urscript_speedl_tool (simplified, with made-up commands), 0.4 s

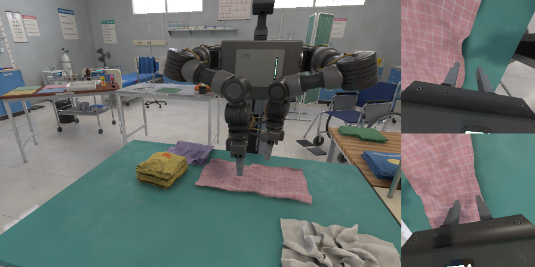R 143 417 698, 10 99 0, -27 3 -96, 36. L 282 437 846, -9 100 -1, 27 3 96, 39. Base. Camera 1277, 0 37 93, 100 0 0

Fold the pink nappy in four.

right: speedl(in_tool([-0.145, -0.155, 0.000, -0.02, -0.02, 0.00]), a=5)
right: rq_move(178)
left: speedl(in_tool([-0.133, -0.009, -0.014, -0.02, -0.02, 0.00]), a=5)
left: rq_move(179)
set_base([0.000, 0.000, 0.000])
